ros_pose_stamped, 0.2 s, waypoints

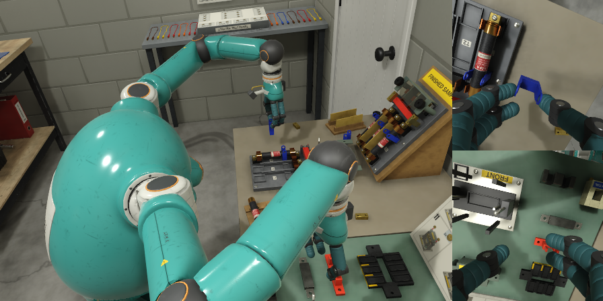R 330 -406 174, -1 0 -100, 1 100 0, 40, tips 0 -29 145, 12 28 146, -12 28 147. L 479 179 117, -2 0 -100, -2 100 0, 21, tips 0 20 145, 12 -20 147, -12 -16 146. Base. Camera 82 -789 772, 18 79 -59, 95 -30 -11
right_pose: {position: {x: 0.3298, y: -0.4061, z: 0.1741}, orientation: {x: -0.004, y: -1.000, z: 0.001, w: 0.004}}
right_gripper: {position: 0.0400}
right_thumb: {thumb_x: 0.0000, thumb_y: -0.0292, thumb_z: 0.1453}
right_index: {index_x: 0.0115, index_y: 0.0278, index_z: 0.1464}
right_middle: {middle_x: -0.0115, middle_y: 0.0281, middle_z: 0.1469}
left_pose: {position: {x: 0.4788, y: 0.1794, z: 0.1175}, orientation: {x: 0.012, y: -1.000, z: 0.002, w: 0.009}}
left_gripper: {position: 0.0209}
left_thumb: {thumb_x: 0.0000, thumb_y: 0.0201, thumb_z: 0.1448}
left_index: {index_x: 0.0115, index_y: -0.0196, index_z: 0.1468}
left_middle: {middle_x: -0.0115, middle_y: -0.0164, middle_z: 0.1456}
base: {forward: 0.0000, left: 0.0000, turn_left: 0.000}

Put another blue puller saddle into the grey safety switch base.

right_pose: {position: {x: 0.3298, y: -0.4062, z: 0.1740}, orientation: {x: -0.004, y: -1.000, z: 0.000, w: 0.004}}
right_gripper: {position: 0.0399}
right_thumb: {thumb_x: 0.0000, thumb_y: -0.0293, thumb_z: 0.1453}
right_index: {index_x: 0.0115, index_y: 0.0279, index_z: 0.1464}
right_middle: {middle_x: -0.0115, middle_y: 0.0282, middle_z: 0.1469}
left_pose: {position: {x: 0.4762, y: 0.1206, z: 0.1245}, orientation: {x: 0.017, y: -1.000, z: 0.003, w: 0.013}}
left_gripper: {position: 0.0060}
left_thumb: {thumb_x: 0.0000, thumb_y: 0.0159, thumb_z: 0.1431}
left_index: {index_x: 0.0115, index_y: -0.0137, index_z: 0.1449}
left_middle: {middle_x: -0.0115, middle_y: -0.0158, middle_z: 0.1449}
